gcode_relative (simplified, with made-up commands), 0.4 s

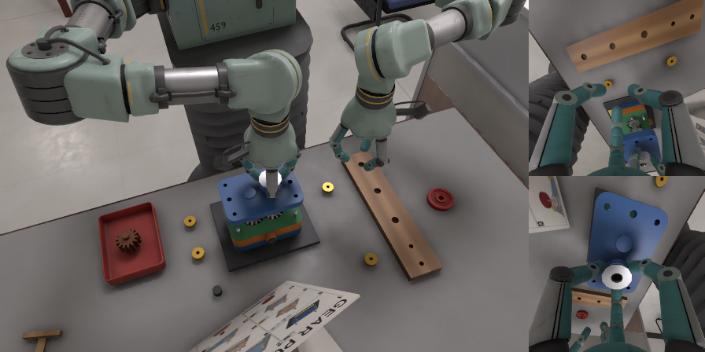R 451 -44 167, -2 -3 -100, -97 26 1, 35, tips 0 -26 145, 22 13 145, -22 13 145. L 449 140 159, 0 0 -100, 98 20 0, 37, tips 0 27 147, 23 -13 147, -22 -13 147. Base. Camera 864 -162 763, -57 15 -80, 31 95 -5

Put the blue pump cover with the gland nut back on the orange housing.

T1 G91 G1 X0.1 Y0.0 Z-8.9 A0.0 B0.0 C0.0 S20.8
T2 G91 G1 X0.0 Y0.0 Z0.0 A0.0 B0.0 C0.0 S36.4
